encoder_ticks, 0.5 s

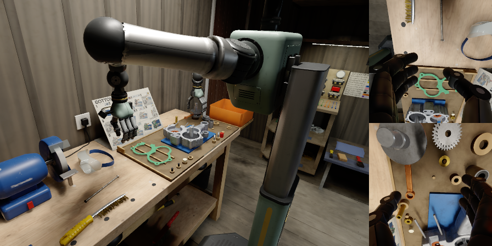R joints 94 44 -119 80 -65 9 -62, 573 -354 131, -3 1 -100, -99 -13 2, 103, tips 0 -61 145, 23 59 147, 0 60 147, -23 59 147. L joints 112 66 -120 115 -77 4 -44, 451 370 232, -1 0 -100, 100 -1 -1, 42, tips 0 31 144, 23 -30 146, 0 -29 146, -23 -29 146. Torso joints 921. Base. Camera -198 833 632, 54 -74 -40, -80 -60 4
3119,2551,689,2953,1307,2145,1348,103,0,-61,145,23,59,147,0,60,147,-23,59,147,3324,2796,678,3351,1169,2095,1553,42,0,31,144,23,-30,146,0,-29,146,-23,-29,146,921,0,0,2048

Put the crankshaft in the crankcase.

3087,2514,669,2720,1320,2231,1261,104,0,-61,145,23,60,147,0,60,147,-23,60,147,3324,2797,678,3352,1169,2094,1553,42,0,31,144,23,-29,146,0,-29,146,-23,-29,146,921,0,0,2048
